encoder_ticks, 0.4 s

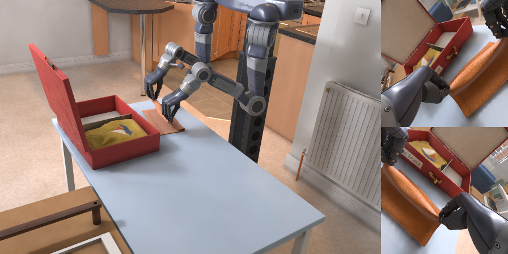R joints 11 0 -33 118 -11 -82 15, 411 -98 77, 0 0 -100, 100 9 0, 0, tips 15 40 125, 22 52 126, 5 51 126, -13 47 122, -28 49 109. L joints 33 7 -45 113 9 -81 -6, 441 117 76, 0 0 -100, -94 35 0, 0, tips 14 -44 123, 21 -54 127, 5 -47 124, -13 -47 122, -27 -49 109. Torso joints 584. Base. Camera 1127 1302 776, -49 -73 -48, -85 53 6
2173,2044,1672,3396,1926,1112,2218,0,15,40,125,22,52,126,5,51,126,-13,47,122,-28,49,109,2426,2123,1540,3338,2153,1126,1978,0,14,-44,123,21,-54,127,5,-47,124,-13,-47,122,-27,-49,109,584,0,0,2048

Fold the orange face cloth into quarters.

2179,2054,1680,3347,1940,1151,2214,0,20,78,105,19,31,116,5,38,119,-13,47,122,-28,49,109,2415,2146,1541,3282,2163,1162,1987,0,20,-75,105,19,-29,116,5,-41,120,-13,-47,122,-27,-49,109,584,0,0,2048
